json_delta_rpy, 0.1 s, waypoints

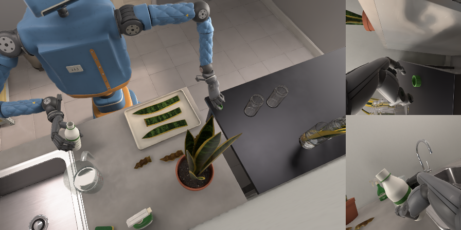R 456 -101 270, 62 71 -33, 78 -53 33, 37, tips 16 17 123, 26 69 125, 6 73 125, -15 76 121. L 344 651 50, 41 56 -72, -89 44 -16, 38, tips 17 -9 123, 27 -83 125, 6 -43 75, -13 -40 67. Camera 893 224 1134, -45 11 -89, 27 96 -1

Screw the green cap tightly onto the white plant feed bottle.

{"right": {"position": {"x": -0.2, "y": 0.1, "z": 0.0}, "rotation": {"roll": -0.4, "pitch": 0.3, "yaw": -0.4}, "grip": 0.23, "thumb": {"thumb_x": 2.9, "thumb_y": 31.0, "thumb_z": -7.9}, "index": {"index_x": -1.0, "index_y": -17.8, "index_z": -5.0}, "middle": {"middle_x": 0.0, "middle_y": -10.7, "middle_z": -2.9}, "ring": {"ring_x": -0.1, "ring_y": -3.0, "ring_z": -0.4}}, "left": {"position": {"x": -3.7, "y": -13.5, "z": -2.0}, "rotation": {"roll": 14.1, "pitch": -8.1, "yaw": -5.9}, "thumb": {"thumb_x": 0.1, "thumb_y": 0.2, "thumb_z": 0.0}, "index": {"index_x": -0.4, "index_y": -0.2, "index_z": 0.0}, "middle": {"middle_x": 0.0, "middle_y": 0.0, "middle_z": 0.1}, "ring": {"ring_x": -0.1, "ring_y": 0.0, "ring_z": 0.1}}}
